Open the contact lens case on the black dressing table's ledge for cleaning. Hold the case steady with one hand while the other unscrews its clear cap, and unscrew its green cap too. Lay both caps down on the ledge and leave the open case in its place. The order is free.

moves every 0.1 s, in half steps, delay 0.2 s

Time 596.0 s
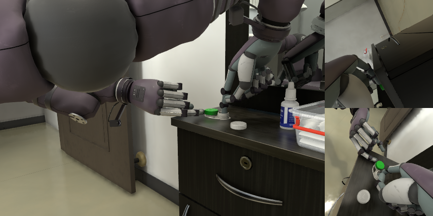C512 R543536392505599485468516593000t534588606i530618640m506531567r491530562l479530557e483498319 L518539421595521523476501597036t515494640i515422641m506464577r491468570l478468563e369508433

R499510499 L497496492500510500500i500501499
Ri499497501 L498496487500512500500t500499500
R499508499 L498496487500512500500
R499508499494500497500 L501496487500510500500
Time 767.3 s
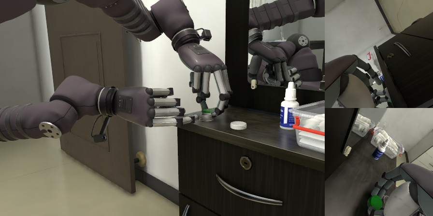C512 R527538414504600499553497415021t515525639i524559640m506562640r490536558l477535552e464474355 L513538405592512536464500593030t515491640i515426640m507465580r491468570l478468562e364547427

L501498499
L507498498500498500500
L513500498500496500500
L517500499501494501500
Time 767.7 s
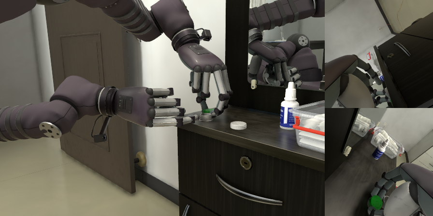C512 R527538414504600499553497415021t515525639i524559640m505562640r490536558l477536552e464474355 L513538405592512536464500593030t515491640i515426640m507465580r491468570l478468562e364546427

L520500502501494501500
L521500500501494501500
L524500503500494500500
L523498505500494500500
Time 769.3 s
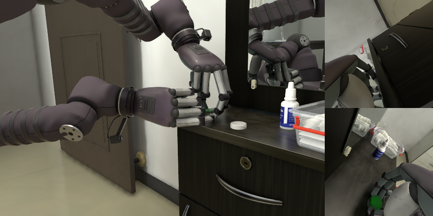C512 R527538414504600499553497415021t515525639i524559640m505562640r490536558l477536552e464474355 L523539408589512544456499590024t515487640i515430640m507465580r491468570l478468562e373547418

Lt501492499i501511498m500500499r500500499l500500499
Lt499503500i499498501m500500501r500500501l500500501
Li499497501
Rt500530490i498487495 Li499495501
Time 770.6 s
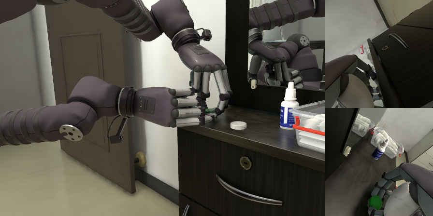C512 R527538414504600499552497415021t515524639i523559640m507562641r490536558l477536552e464475355 L523539407589512543457499590023t515486639i515430641m507465580r491468570l478468563e373547418

R499498499499512499500 L495498506497512500500
R499498499500510500500 L496498504497510500500
hold
hold
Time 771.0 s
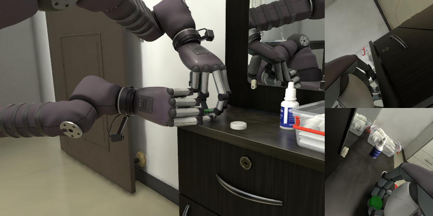C512 R527538414504600498546497411021t514524639i523559640m507562641r490536558l477536552e463477357 L522539408592512537463500593023t515486639i515430641m507465580r491468570l478468563e371540424

hold
Rt503528491m499484493
hold
Li501501499
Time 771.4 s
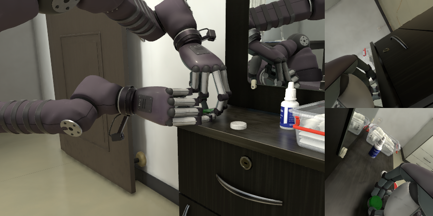C512 R527538414503600498545497411021t514524639i523559640m507562641r490536558l477536552e463477358 L522539408593513536464500593023t515486639i515430641m507465580r491468570l478468563e371539425

hold
R497496500
hold
R494496500 L500496500i499500501
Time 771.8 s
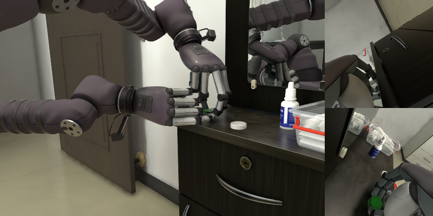C512 R527538414503600498545497411021t515524639i523559640m507562641r490536558l477536552e463477358 L522539408593513536464500593023t515486639i515431640m507465580r491468570l478468563e371539425

hold
L501496499
hold
hold
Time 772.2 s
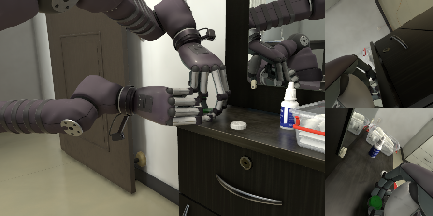C512 R527538414504600498545497411021t515524639i523559640m507562641r490536558l477536552e463477358 L523539408592513536464500593023t515486639i515431641m507465580r491468570l478468563e371538425

hold
R494498500 Lt500499500
hold
Rt503530490m499482492
Rt503534488i498486495m499481491 L501498499
R494498500t503537485i497484493m499479489 Lt500498500
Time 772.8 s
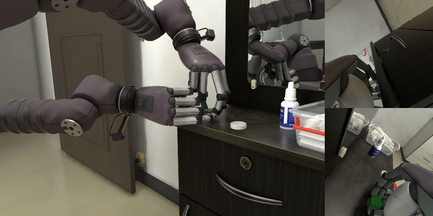C512 R527538414504600498545497411021t516525639i523559640m507562641r490536558l477536552e463477357 L523539408592513536464500593024t515487640i515431641m507465580r491468570l478468563e371538424

Rt503538485i497482493m499478489
Li501500499
hold
Lt500497500
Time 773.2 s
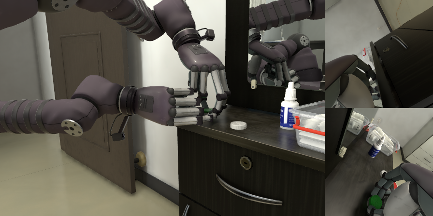C512 R526538414504600498545497411020t517526639i524559641m507562641r490536558l477536552e463476357 L523539408592513536464500593024t515487640i515431641m507465580r491468570l478468563e372538424

R496498502
Lt500496500
hold
L500496497501502499500
L500496497501506499500
L498498496500510500500
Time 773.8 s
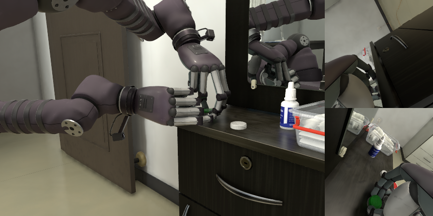C512 R526538414504600498545497411020t517526639i524559641m507562641r490536558l477536552e463477358 L523539408592513536464500593024t515487640i516431640m507465580r491468570l478468563e372538424

L498498496500514500500t500495500
L497498497500516500500
Rt501537485 L499496499500514500500
R493498502500500500500 L497496500500512500500
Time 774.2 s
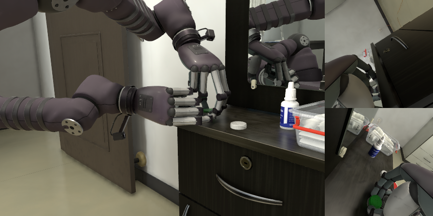C512 R527538414504600498545497411020t517526639i524560641m507562641r490536558l477536552e463477358 L523539408594512532468500595025t515487640i516431640m507465580r491468570l478468563e371531427

Lt500493499
L500498497
hold
hold
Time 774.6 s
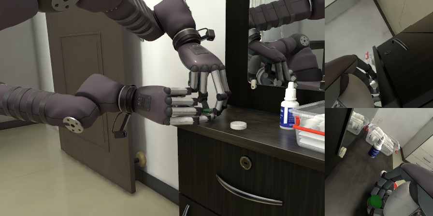C512 R527538414504600498545497411020t517526639i524560641m507562641r490536558l477536552e463477357 L523539408596512527473499596023t515486640i516431640m507465580r491468570l478468563e371524430

hold
Rt502546478i495476489m498472485
Rt502548476i495475488m498471484 Lt500494500
R492498503m497470483
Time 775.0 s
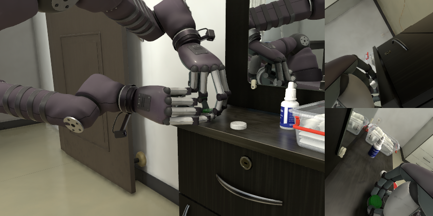C512 R527538414504600498545497411020t517526639i524560641m507562641r490536558l477536552e463477357 L523539408596512526473499596023t515486639i516431640m507465580r491468570l478468563e371524430

Rt503549475 Lt500495500i500503500m500500499
R490500505499500499500 Lt500493499i500506499m500500497r500500497l500500498
Re489498512 Lt500499500i500499501m499500500r500501500l500501500
Rt502547476i496473487 Lm500500501r500500501
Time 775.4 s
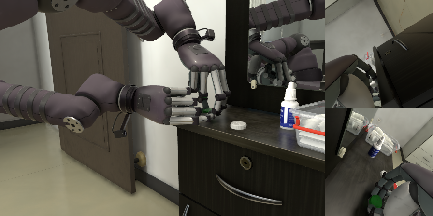C512 R527538414504600498545496411019t518528639i523560641m504562641r490536558l477536552e463477358 L523539408596512527473499596022t515486640i516433640m507465579r491468570l478468562e371524430

R492498503 Ll500500501
Li499498500
Rt500546476 Li499500500
Lt499495500
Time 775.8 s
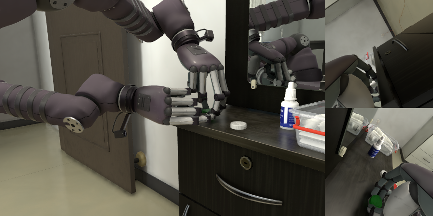C512 R526538414505600497544496411019t518528639i524560641m504562641r490536558l477536552e462476359 L523539408596513526473499596026t515488640i515430641m507465580r491468571l478468563e371524430

hold
R492498500499496501500 Lt499494500
R492498500499490501500
R492498500499484501500 Lt499494500
R492498500501482501500 Lt499494500
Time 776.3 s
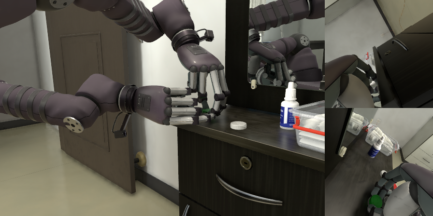C512 R526538414505600497545495411019t518528638i524560641m504562641r490536558l477536552e462476359 L523539408596513526473499596025t515488640i515430641m507465580r491468571l478468563e371524430

R493498502501480501500t499546477
R492498503500480500500 Lt499494500
R492498503500484500500 Lt500495500
R490498502500490500500 L501496496t500495500
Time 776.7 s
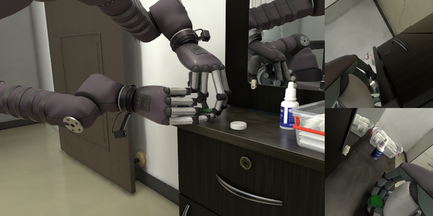C512 R526538414505600498553496416019t518528639i524560641m504562641r490536558l477536552e462473356 L522539408596513527473499596023t515486640i515431641m507465580r491468571l478468563e371525430

hold
Rt498546477
hold
Li501501499
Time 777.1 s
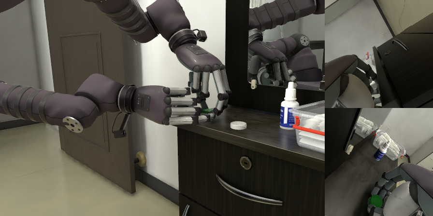C512 R526538414505600498558495419019t518528639i524560641m504562641r490536558l477536552e463471354 L522539408596513527473499596023t515485640i515430641m507465580r491468571l478468563e371525430

Lt500496500i501504499
Lt500493499i501508498m500500498r500500498l500500499
Rt497546477m501470482 Li500508498m500500496r500500496l500500497
hold
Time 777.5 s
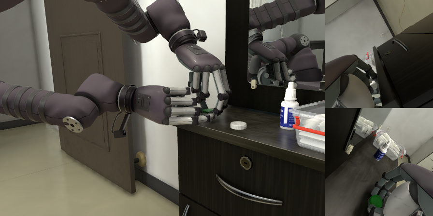C512 R526538414505600498558495419019t518528639i524560641m504562641r490536558l477536552e463471354 L522539408596513527473499596022t515485640i515431641m507465580r491468571l478468563e371525430

Lm500500496r500500496l500500497
Li501506499m500500496r500499497l500499497
Lr500499497
hold
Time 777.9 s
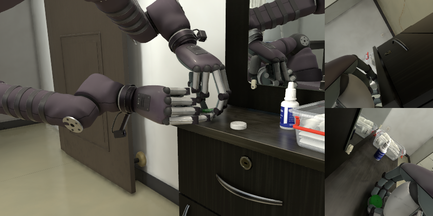C512 R526538414505600498558495418019t518527639i524560641m505562641r490536558l477536552e463471354 L522539408596513527473499596022t516485639i515432640m507465575r491468566l478468559e371525430

hold
Rt496546477
hold
hold
Lr500499500
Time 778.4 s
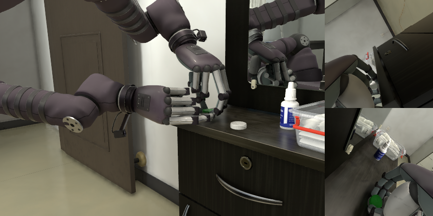C512 R526538414505600498558495418019t517527639i524560641m505563641r490536558l477536552e463471354 L522539408596512527473499596022t516485639i515432641m507465573r491467563l478467557e371525430

hold
Lm500500501r500500501
hold
L504498496
Ll500500501
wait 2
R490498502499496501500
R490500502499494501500
R490500502499492501500
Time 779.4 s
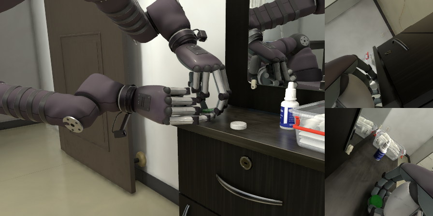C512 R526538414505600498558495418019t517527639i524560641m505563641r490536558l477536552e463471354 L523539408595512527473499596022t516485639i515432641m507465574r491467564l478467558e371525429

R490500502501492501500 L503500494
R490498502501492501500
R490498502501492501500
hold
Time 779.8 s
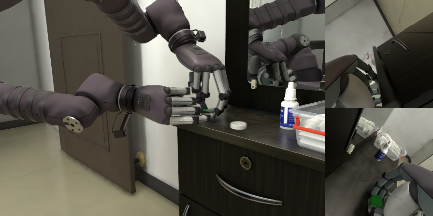C512 R526538414505600498560495420019t517527639i524560641m505563641r490536558l477536552e463470353 L523539408595512527473499596022t516485639i515432641m507465574r491467564l478467558e371525429

hold
hold
L499498499500500500500
hold
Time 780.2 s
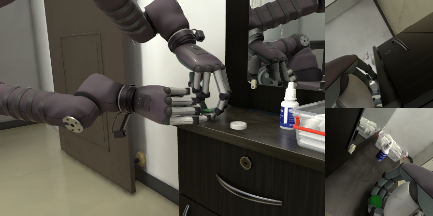C512 R526538414505600499562496421019t517528639i524560641m505563641r490536558l477536552e463470352 L523539408595512527473499596022t516485639i515431641m507465574r491467564l478467558e371526429

L499498499
hold
hold
hold
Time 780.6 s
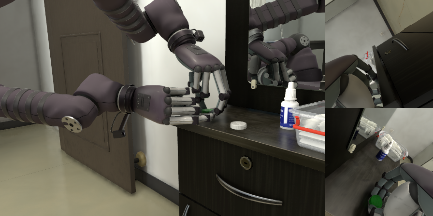C512 R526538415505600499562496421019t517527639i524560641m505563641r490536558l477536552e463470352 L522539408595513528472499596022t516485639i515431641m507465574r491467564l478467558e371527429

hold
hold
hold
hold
Lt499494500i500507498
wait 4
L504498496
L508500494499500499500
L510500492499498499500i501507498l500500499
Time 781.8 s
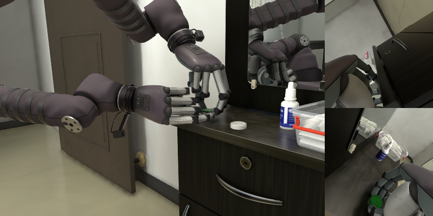C512 R526538415505600499562496421019t517527639i524560641m505563641r490536558l477536552e463470352 L522539408595513528471499596022t516485639i515431641m507465574r491467564l478467558e371527429

L510500492500494500500
R490500502 L508498494500492500500
L507498495500492500500m500500499
L507500495500492500500
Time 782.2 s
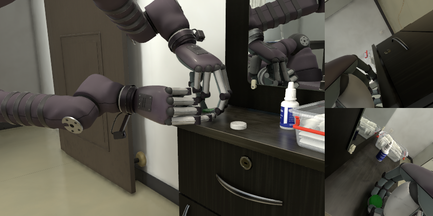C512 R526538414505600499562496421019t517528639i524560641m505563641r490536558l477536552e463470352 L523539408594513531469500595022t516486639i515432641m507465574r491467564l478467557e371531428

L507500498501490499500
L507500498501492499500
R490500502499498501500 L507500498501494499500
L506498500
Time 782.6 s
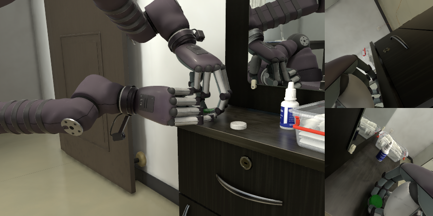C512 R526538414505600499562496422019t516528639i524560641m505563641r490536558l477536552e463470352 L523539407592513537463500593022t516486639i515433640m507465573r491467564l478467557e372539424

hold
hold
hold
Lt499496500i500502500
